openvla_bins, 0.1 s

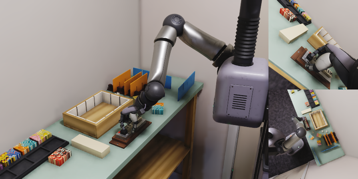R -24 154 1235, -5 94 34, -84 -22 49, 18, tips 13 19 104, 13 61 106, 5 37 62, -9 34 55. Base. Camera 734, -1 -90 -44

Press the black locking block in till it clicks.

128 131 130 128 128 128 56 128 128 128 128 128 128 128 128 128 128 128 128 128 128 128
